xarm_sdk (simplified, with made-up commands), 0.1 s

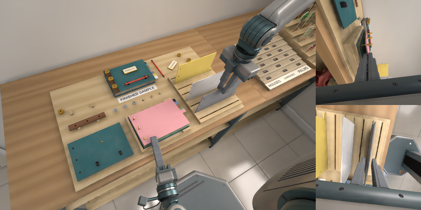R 443 -161 149, 0 0 -100, -100 1 0, 18. L 401 176 61, 96 -25 -8, 9 0 100, 2. Base. Camera 201 310 695, 45 -30 -84, -47 -88 6
right.set_servo_cartesian([442.7, -160.6, 149.0, 179.9, -0.1, -90.3])
right.set_gripper_position(119)
left.set_servo_cartesian([401.0, 176.1, 60.6, 94.8, 1.0, 75.5])
left.set_gripper_position(13)
base.move(0.0, 0.0, 0.0)

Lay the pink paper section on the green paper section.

right.set_servo_cartesian([442.7, -160.5, 143.7, 180.1, -0.1, -90.3])
left.set_servo_cartesian([400.8, 176.4, 60.0, 95.0, 1.2, 75.5])
left.set_gripper_position(112)
base.move(0.0, 0.1, 0.0)
